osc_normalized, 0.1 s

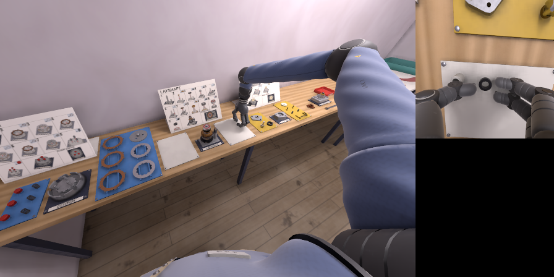R 904 -381 823, 0 1 -100, -96 -28 0, 32, tips 0 -27 157, 15 28 160, -15 28 160. Camera 134 -19 1479, 70 -12 -71, -17 -99 0

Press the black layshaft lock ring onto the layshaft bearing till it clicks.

[0.001, 0.002, 0.000, 0.000, 0.000, 0.000, 0.55, 0.000, 0.000, 0.000, 0.000, 0.000, 0.000, 0.000, 0.000, 0.000]
